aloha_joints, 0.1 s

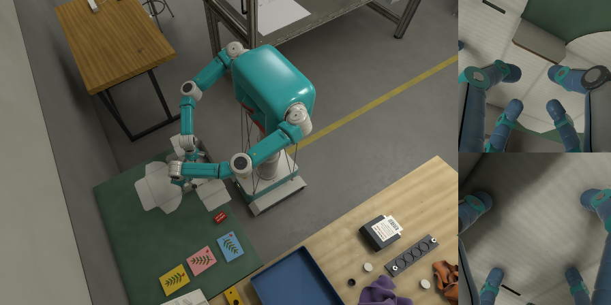R joints 73 14 -75 64 74 -81 65, 492 -19 14, 0 0 -100, 100 -2 0, 100, tips 0 -57 123, 59 0 123, 0 56 123, -57 0 123. L joints 78 23 -61 44 86 -82 -74, 605 110 110, 1 -22 -98, 31 93 -21, 38, tips 0 26 123, 26 0 123, 0 -26 123, -26 0 123. Torso joints 471. Base. Camera 593 815 1396, -18 -48 -86, -87 49 -9
[1.360, 0.395, -1.073, 0.776, 1.496, -1.426, -1.296, 0.30, 0.000, 0.026, 0.123, 0.026, 0.000, 0.123, 0.000, -0.026, 0.123, -0.026, 0.000, 0.123, 1.271, 0.241, -1.302, 1.111, 1.287, -1.408, 1.127, 0.79, 0.000, -0.057, 0.123, 0.059, 0.000, 0.123, 0.000, 0.056, 0.123, -0.057, 0.000, 0.123, 0.471, 0.000, 0.000, 0.000]

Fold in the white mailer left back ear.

[1.400, 0.360, -1.136, 0.747, 1.429, -1.465, -1.527, 0.31, 0.000, 0.026, 0.123, 0.026, 0.000, 0.123, 0.000, -0.026, 0.123, -0.027, 0.000, 0.123, 1.265, 0.230, -1.306, 1.089, 1.290, -1.403, 1.113, 0.79, 0.000, -0.056, 0.123, 0.060, 0.000, 0.123, 0.000, 0.057, 0.123, -0.054, 0.000, 0.124, 0.471, 0.000, 0.000, 0.000]
